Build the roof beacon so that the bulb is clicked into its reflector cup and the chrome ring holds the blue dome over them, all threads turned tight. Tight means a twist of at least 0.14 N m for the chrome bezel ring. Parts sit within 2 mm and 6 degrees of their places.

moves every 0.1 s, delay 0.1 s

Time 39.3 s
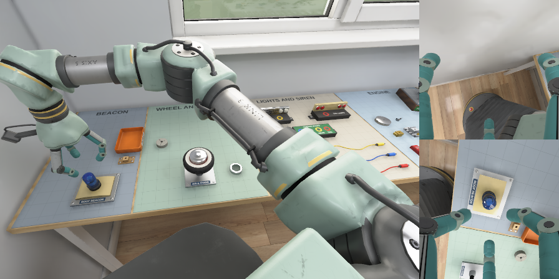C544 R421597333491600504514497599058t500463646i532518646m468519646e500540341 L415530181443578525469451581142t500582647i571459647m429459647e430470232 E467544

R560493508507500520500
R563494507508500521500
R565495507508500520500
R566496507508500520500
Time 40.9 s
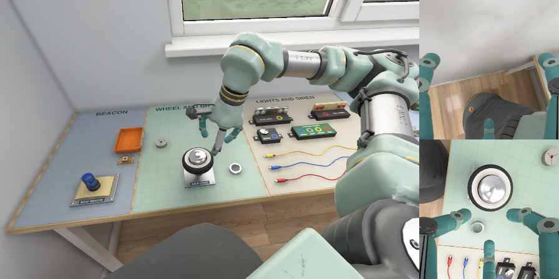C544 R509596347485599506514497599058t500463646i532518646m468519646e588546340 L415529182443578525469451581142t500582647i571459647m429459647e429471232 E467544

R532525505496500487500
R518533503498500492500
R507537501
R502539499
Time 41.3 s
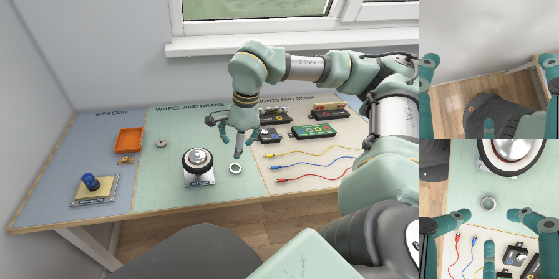C544 R520604349499600500514500599058t500463646i532518646m468519646e590548339 L415529182443578525469451581142t500582647i571459647m429459647e429471232 E467544

R500537499
R500533498
R500525499
R499514499
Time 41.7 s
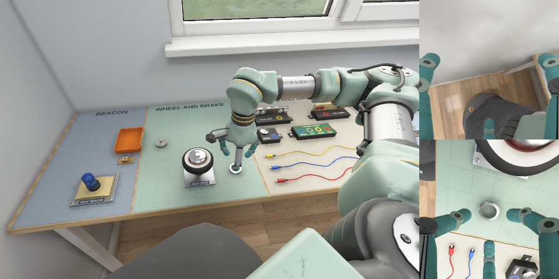C544 R521618349500600500514500599058t500463646i532518646m468519646e590554339 L415529182443578525469451581142t500582647i571459647m429459647e429471232 E467544

R499505499
hold
hold
R500506498t500502500i498499500m502499500
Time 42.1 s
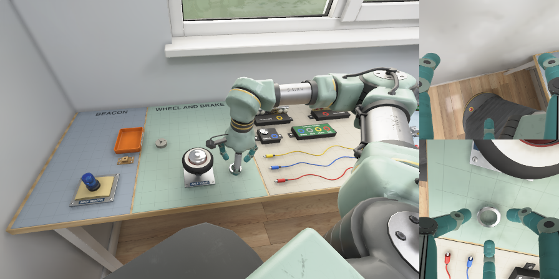C544 R521622349500600500514500599058t500463646i532518646m468519646e590555339 L415529181443578525469451581142t500582647i571459647m429459647e429471232 E467544

R500514498t500504500i497498500m503498500
R500518498
R500516499i496498499m504497499
R500510499t500502500i498499500m502499500
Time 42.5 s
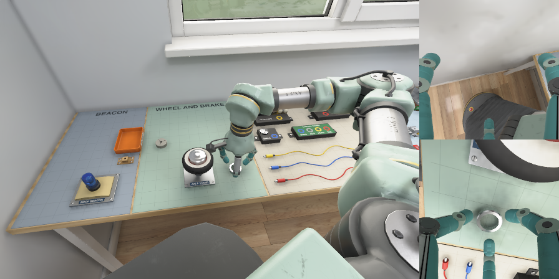C544 R521626349500600500514500599052t500466646i529517646m471517646e589557339 L415529182443578525469451581142t500582647i571459647m429459647e429471232 E467544

R500505499t500504500i496498500m504498500
hold
Rt500504501i497498501
Rt500504500i497498500m504498500
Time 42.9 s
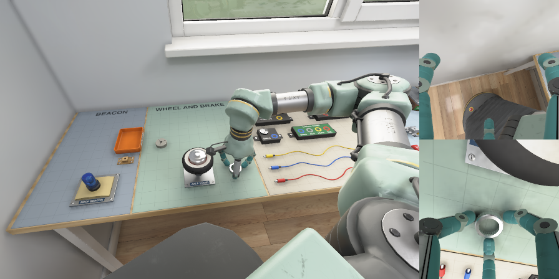C544 R521629349500600501514499599045t500470646i526515646m473515646e589558340 L415529182443578525469451581142t500582647i571459647m429459647e429471232 E467544

Rt500504500i496498500
Rt500505500i496497500m504498500
R500499499t500505500i496497500m499500500
R501490499500499500500t500502499i497498499m502498499
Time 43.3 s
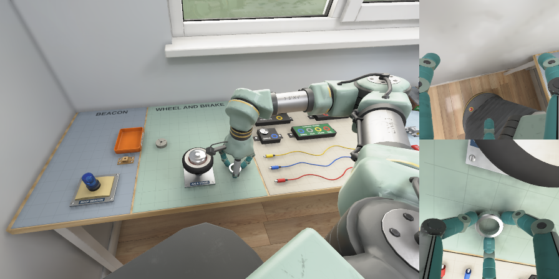C544 R521628349500600500514500599039t500473647i524514647m476514647e589558340 L415530182443578525469451581142t500582647i571459647m429459647e429471232 E467544

R501476499500497500500t500505498i493496497m507496497
R500457499500495500500t500506497i492495496m510495496
R499444498500492500500t500504498i495497498m507497498
R495437498501491501500m506497498
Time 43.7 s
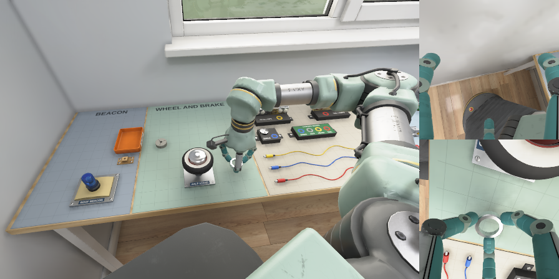C544 R521616349500600500508500600038t500474646i523514646m477514646e590553339 L415529181443578525469451581142t500582647i571459647m429459647e429471231 E467544

R490437496502490503500
R476448494505489507500t500505499i494497498m506496498
R462463491508489512500t500506498i493496497m507496497
R451478489509490516500m508495497
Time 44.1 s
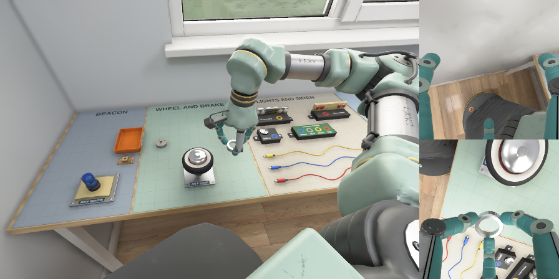C544 R515599348494600504497496600038t500473646i523514646m477513646e589547339 L415529181443578525469451581142t500582647i571459647m429459647e429471232 E467544

R447488489510491518500
R446494488510491518500
R445495488510491519500
R445495488510491519500
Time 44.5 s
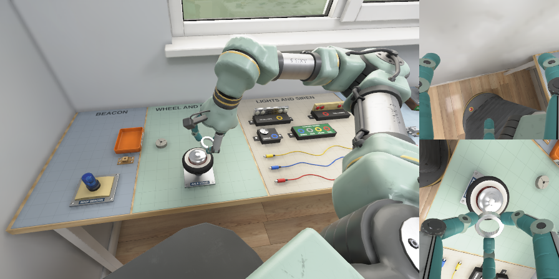C544 R494595344469594515487480597037t500474646i523514646m477513646e580548344 L415529182443578525469451581142t500582647i571459647m429459647e429471232 E467544

R444496488510492519500
R442496488509491516500e465507513
R439497487507491511500
R436497488504490503500
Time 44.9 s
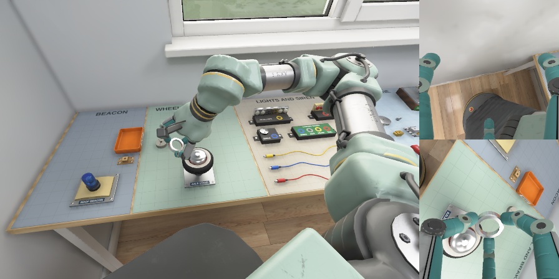C544 R472594341450584520481467592037t500474646i523514646m477513646e568551349 L415529181443578525469451581142t500582647i571459647m429459647e429471232 E467544

R435499488502490496500
R437500489499490489500
R439501489497491484500
R441501489496492481500
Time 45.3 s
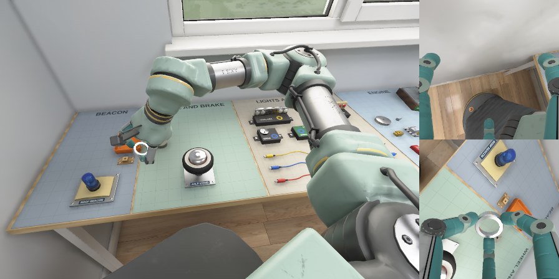C544 R452594338455588515469468590037t500474646i523514646m477513646e548548352 L415530181443578525469451581142t500582647i571459647m429459647e429470231 E467544

R442501489496492480500
R443501489496492480500
R443502490496492480500
R445504490496492481500
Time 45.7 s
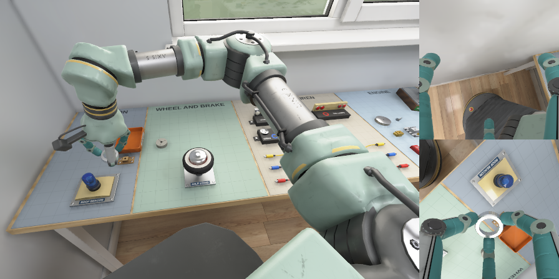C544 R430596334480598506452486587037t500474646i523514646m477513646e510539345 L415530181443578525469451581142t500582647i571459647m429459647e429470231 E467544

R449507491496492483500
R461515493497492487500
R474524495499492491500
R487528498500494495500
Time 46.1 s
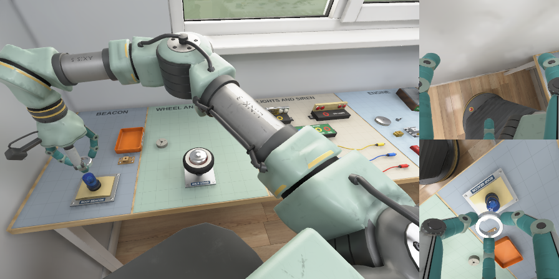C544 R415601331499600500442499582037t500474646i523514646m477513646e487539332 L415530181443578525469451581142t500582647i571459647m429459647e430470231 E467544

R495526500500495498500
R500517501
hold
hold
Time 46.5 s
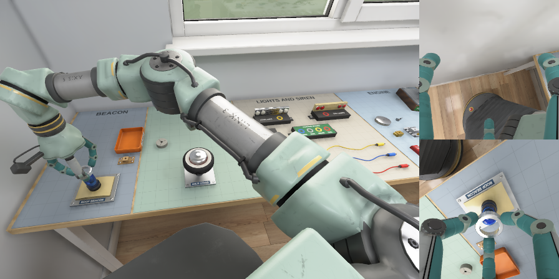C544 R413609331501600500439501579037t500474646i523514646m477513646e483543330 L415530181443578525469451581142t500582647i571459647m429459647e430470231 E467544

Ri492497497m508497497
R501498499500500501500
hold
hold
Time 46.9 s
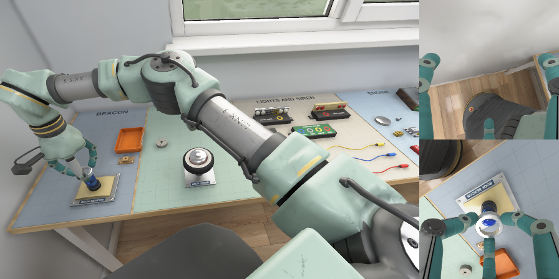C544 R413609331500600500439500579037t500474646i523514646m477514646e484543331 L415530181443578525469451581142t500582647i571459647m429459647e430470231 E467544

R502499500
hold
R502500500
R502504500
R503507500
R503510500
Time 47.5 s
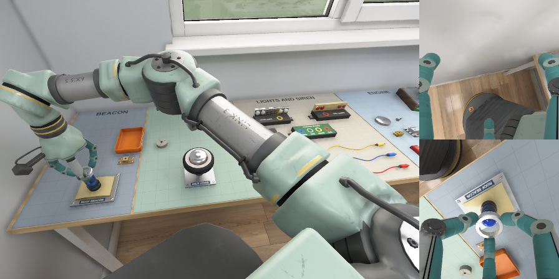C544 R413609331500600500439500579037t500474646i523514646m477514646e484544331 L415530181443578525469451581142t500582647i571459647m429459647e430470231 E467544

R502512500i493496497m508495497
R501517499e498516500
R501519499e498517500
R501519499e499517500
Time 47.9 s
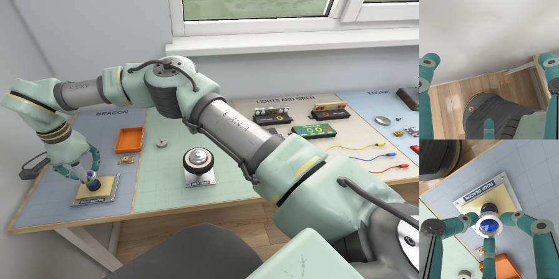C544 R414615331500600500439500579037t500474646i523514646m477514646e484549331 L415529181443578525469451581142t500582647i571459647m429459647e430471231 E467544

R501515500
R502512500
R502507500
R502503500
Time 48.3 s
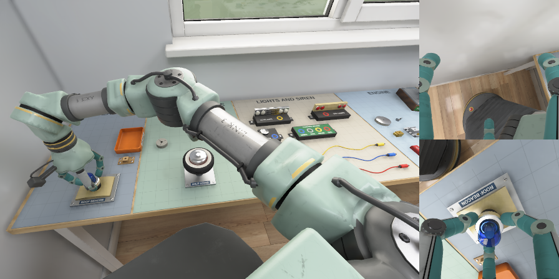C544 R414621331500600500439500579037t500474646i523514646m477514646e484553331 L415530181443578525469451581142t500582647i571459647m429459647e430470231 E467544

hold
hold
R501499499500523500500t500507498i492494497m509494497
R501499499500545500500t500509496i488492495m513493495
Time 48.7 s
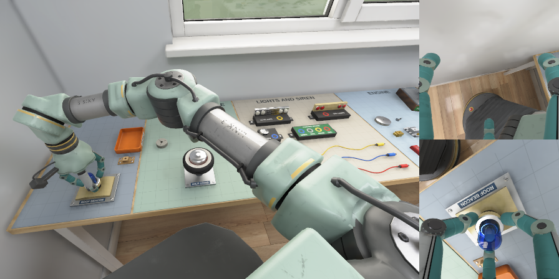C544 R414622331500600500444500583037t500474646i523514646m477514646e484553332 L415530181443578525469451581142t500582647i571459647m429459647e430470231 E467544

R501499499500562500500t500510496i487493495m513492495
R501499499500566500500
R501499499500567500500e499511499
R501499499500567500500
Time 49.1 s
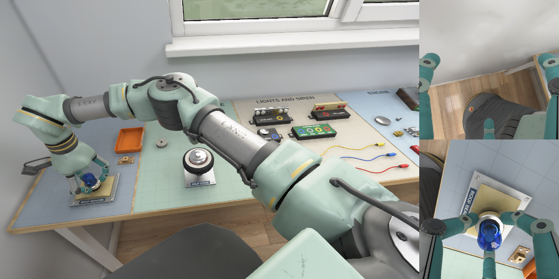C544 R414622331500600500518500598036t500475646i523513646m477514646e484555331 L415530181443578525469451581142t500582647i571459647m429459647e430470231 E467544

R501499499500567500500
R501499499500567500500
R501499499500567500500
R501499499500567500500e501512499
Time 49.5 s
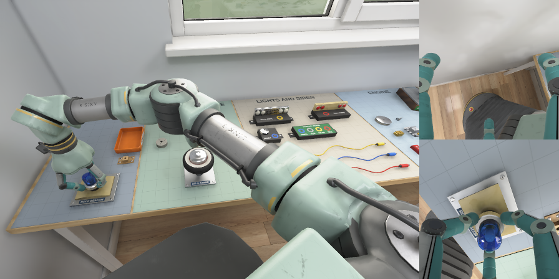C544 R414621331500600500585500553036t500475646i523513646m478513646e484558331 L415529181443578525469451581142t500582647i571459647m429459647e430470231 E467544

R501499499500567500500t500509497i486494495
R501500499501566500500
R501500499501566500500
R501499499500567500500e498514497
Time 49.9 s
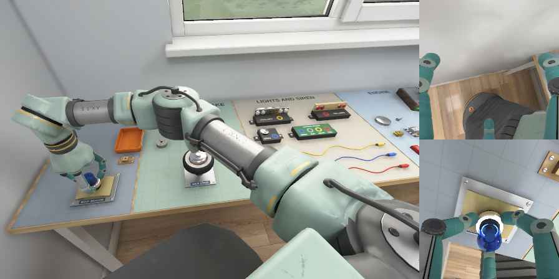C544 R413622331500600500597500475036t500474646i524513646m478513646e484562331 L415530181443578525469451581142t500582647i571459647m429459647e430470231 E467544

R501499499500567501500
R501500499500567500500
R501499500500567500500i485495495
R501499499500567500500
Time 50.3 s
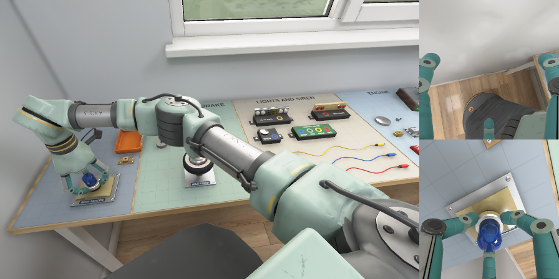C544 R413622331500600500547500412036t500474646i523513646m478513646e484566331 L415530181443578525469451581142t500582647i571459647m429459647e429470231 E467544

R501499499500567500500e500502499
R501500499500567500500
R501499499500567500500e499500499
R501499499500567500500e499500499
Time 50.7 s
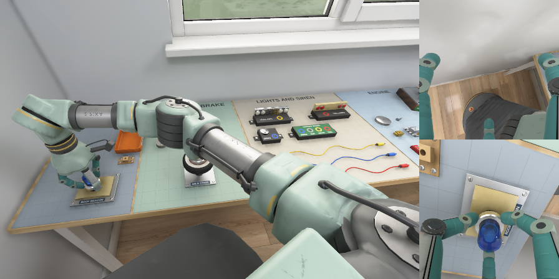C544 R413622331500600500467500406036t500474646i523513646m477512646e484567330 L415529181443578525469451581142t500582647i571459647m429459647e430470231 E467544

R501499499500566500500e500500499
R501499499500566500500e500500499
R502499499500567500500
R502500499500564500500t500508497i489496496m510495496
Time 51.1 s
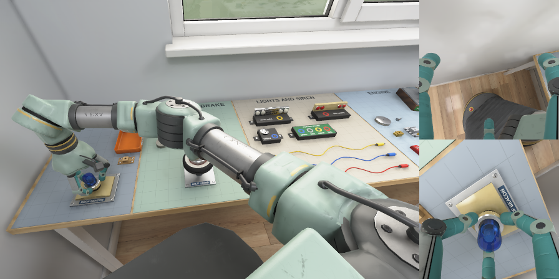C544 R414622331500600500409500459036t500474646i523513646m477512646e484567330 L415530181443578525469451581142t500582647i571459647m429459647e430470231 E467544

R501500499500548500500t500502499i497499499m504498499
Rt500499500i501500500m500501500
R501499500500490500500t500498500i502501500m499501500
R501499499500460500500t500497500i503502500m498501500
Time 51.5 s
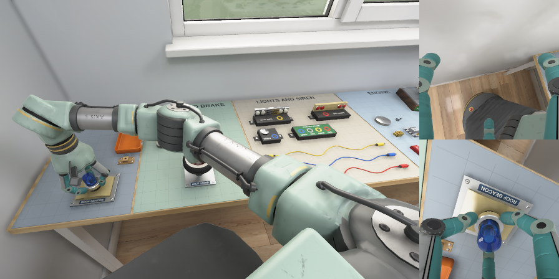C544 R414622331500600500400500495040t500472646i524514646m475513646e484569330 L415530181443578525469451581142t500582647i571459647m429459647e430470231 E467544

R501498500500440500500t500496500i503502500m498501500
R501498500500434501500
R502498500500433501500i502501500m498501500
R502498500500433500500m499502500
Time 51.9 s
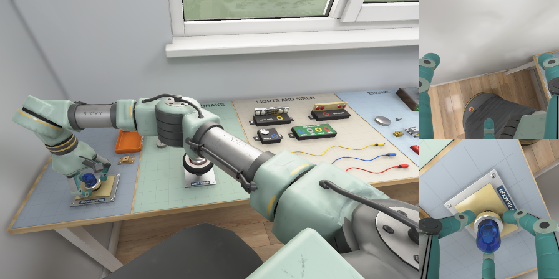C544 R414622331500600500431500428046t500468646i527516646m473514646e484565331 L415530181443578525469451581142t500582647i571459647m429459647e430470231 E467544

R502499500500432500500t500499500m499502500
R501499500500432500500i501500500
R501499500500432500500
R501498500500433500500
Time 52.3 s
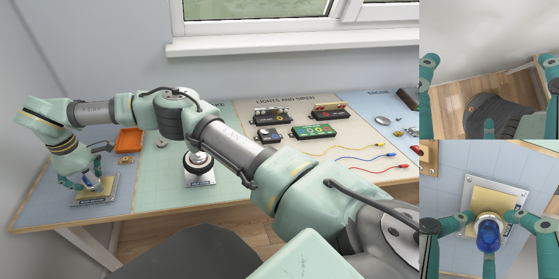C544 R414622331500600500508500400049t500468646i528516646m472516646e484560332 L415530181443578525469451581142t500582647i571459647m429459647e430470231 E467544

R501498499500433500500
R501498499500432500500
R501498499500432501500e500495500
R502499500500432501500
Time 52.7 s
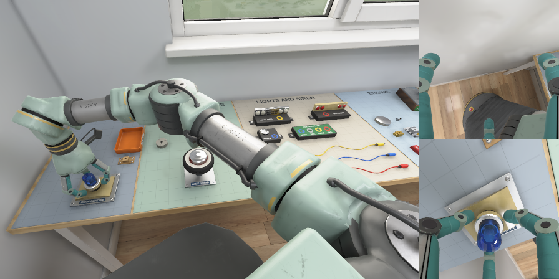C544 R413622331500600500579500439049t500467646i528516646m472516646e484556331 L415530181443578525469451581142t500582647i571459647m429459647e430470231 E467544

R502499500500433500500
R502499500500432500500
R501498499500432500500
R501498500500432500500t500503500i497498500m503498500
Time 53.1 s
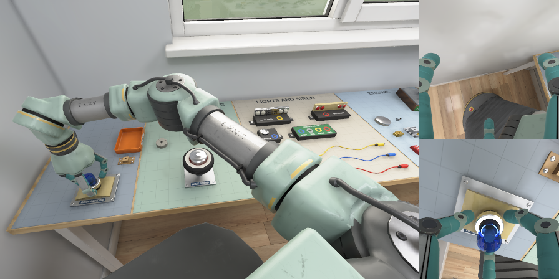C544 R414622331500600500598500517049t500467646i528516646m472516646e484554331 L415530181443578525469451581142t500582647i571459647m429459647e430470231 E467544

R501498500500433500500t500504500i496498500m504497500
R501499500500436500500t500504500
R501499499500455500500t500504500i496498500m504498500
Rt500504500i496498500m504498500
